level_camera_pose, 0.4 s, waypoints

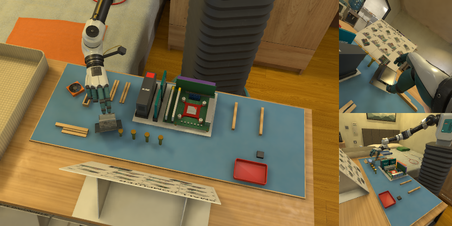R -171 1016 699, 13 79 -60, 18 -61 -77, 72, tips 15 3 124, 24 90 125, 6 91 125, -10 40 66, -21 39 60. Base. Camera 1113, 4 83 55, 100 -5 0
R457754425513579440518439423072t500500500i500500500m500500500r500500500l500500500 B500500500

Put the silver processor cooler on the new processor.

R458763418514579440517439423072
